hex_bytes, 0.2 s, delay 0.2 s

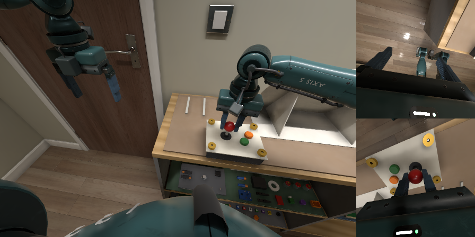R 168 332 308, -1 100 -1, -96 0 28, 33. L -226 219 324, 0 100 0, 99 0 -16, 110. Base. Camera 436, 0 69 72, 100 0 0

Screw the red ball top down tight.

800800800800800800CB2800800800800800800000800800800
